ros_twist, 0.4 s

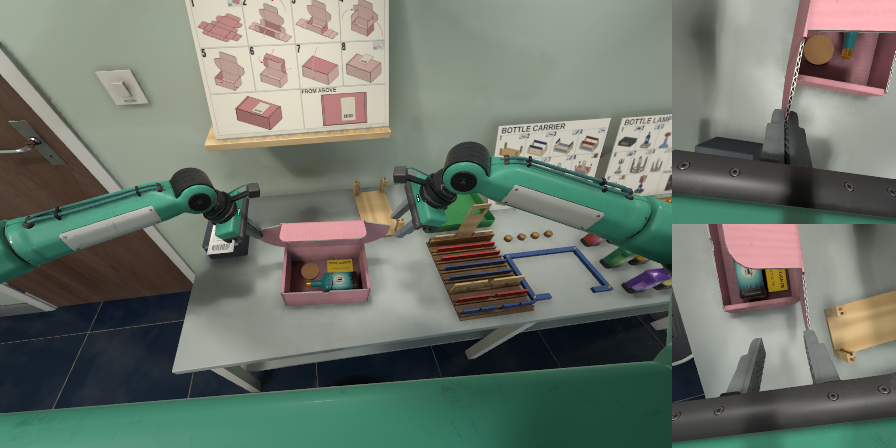R 514 -182 967, 17 36 -92, 98 0 19, 40. L 562 172 904, 18 -36 -92, -98 -1 -19, 2. Base. Head -4 50. Camera 130 -5 1441, 64 -4 -77, -7 -100 0

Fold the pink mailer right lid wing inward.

right_twist: {linear: {x: 0.088, y: -0.024, z: -0.030}, angular: {x: 0.00, y: -0.04, z: 0.00}}
right_gripper: {position: 0.040}
left_twist: {linear: {x: 0.001, y: 0.000, z: 0.000}, angular: {x: 0.00, y: 0.00, z: 0.00}}
left_gripper: {position: 0.000}
cmd_vel: {linear: {x: 0.000, y: 0.000}, angular: {z: 0.000}}
head: {pan: 0.00, tilt: 0.00}
